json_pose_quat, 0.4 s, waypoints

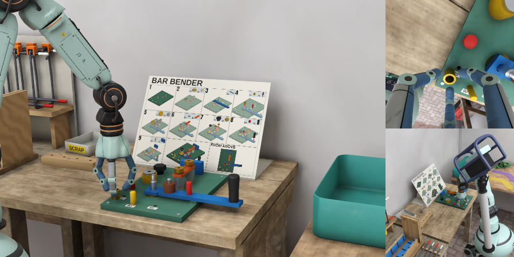R 257 -190 29, -1 -1 -100, -8 -100 1, 39, tips 0 -27 146, 24 14 146, -24 14 146. Base. Camera -929 -970 570, 88 41 -26, 42 -91 -2
{"arm": {"position": [0.257, -0.190, 0.029], "rotation": [0.003, 0.999, -0.040, -0.003], "gripper": 0.039, "thumb": [0.000, -0.027, 0.146], "index": [0.024, 0.014, 0.146], "middle": [-0.024, 0.014, 0.146]}, "base": [0.000, 0.000, 0.000]}

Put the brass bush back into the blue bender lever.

{"arm": {"position": [0.258, -0.190, 0.019], "rotation": [0.003, 0.999, -0.040, -0.002], "middle": [-0.025, 0.015, 0.146]}}
